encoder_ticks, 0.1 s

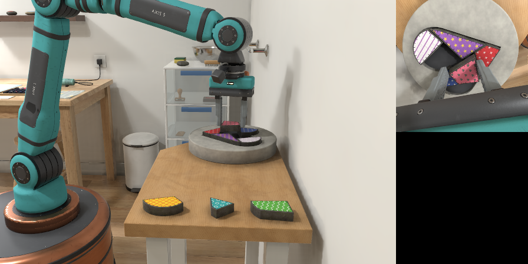R joints 24 13 93 0 74 -97, 721 -295 76, 0 0 -100, -95 30 0, 52. Camera 601 -1197 329, 3 95 -30, 100 -4 0
2323,2197,3102,2051,2890,945,52

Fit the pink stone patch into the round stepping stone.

2322,2199,3108,2051,2883,945,48
